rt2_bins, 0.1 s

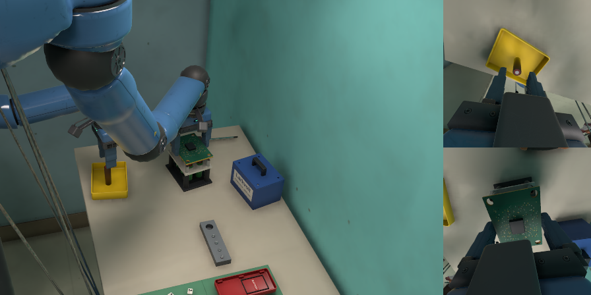R 507 72 110, 0 0 -100, 99 -14 0, 86. L 290 160 99, 0 0 -100, -14 -99 0, 40. Base. Camera -215 -873 1076, 52 58 -63, 79 -61 9

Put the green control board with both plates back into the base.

0 128 128 126 128 128 128 50 128 128 128 128 128 128 147 128 128 128
